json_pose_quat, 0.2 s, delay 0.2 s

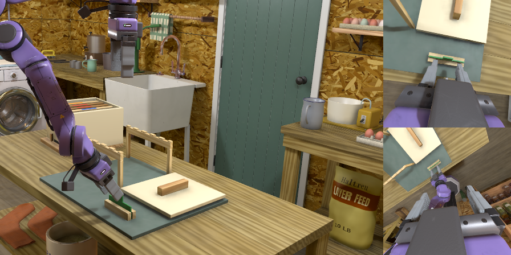R 583 -71 1302, 0 0 -100, 0 -100 0, 94. L 580 14 945, 53 22 -82, 38 -93 0, 46. Base. Camera 315 -1147 1464, 38 89 -26, 92 -38 5
{"right": {"position": [0.583, -0.071, 1.302], "rotation": [0.000, 1.000, 0.000, 0.000], "gripper": 0.094}, "left": {"position": [0.580, 0.014, 0.945], "rotation": [0.058, -0.936, -0.183, -0.296], "gripper": 0.046}, "base": [0.000, 0.000, 0.000]}

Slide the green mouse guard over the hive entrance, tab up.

{"left": {"position": [0.592, 0.019, 0.925], "rotation": [0.058, -0.936, -0.184, -0.295]}}
